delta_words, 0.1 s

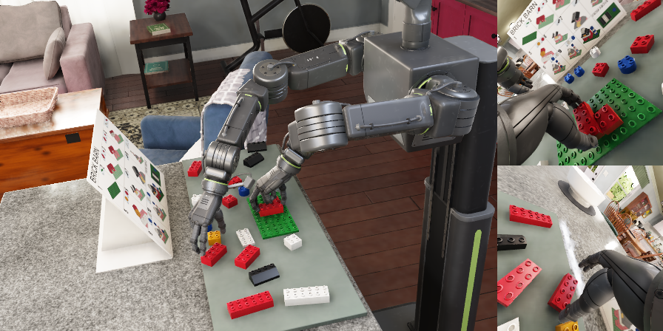R -162 787 1022, 0 100 0, -56 0 -83, 77, tips 12 -6 104, 20 84 106, 5 84 105, -8 34 56, -18 33 50. L -16 805 1184, -1 100 0, 98 1 21, 58, tips 13 -5 105, 20 -75 105, 5 -76 105, -8 -36 47, -18 -35 43. Base. Camera 853, -5 50 87, 100 9 0

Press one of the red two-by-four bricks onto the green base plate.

R right 0 close 1t500500500i500499500m500501500r500500500l500500499 L down 2 away 2 tipaway 0 close 15t500479498i500510500m500511499r500500500l501501501 B500500500
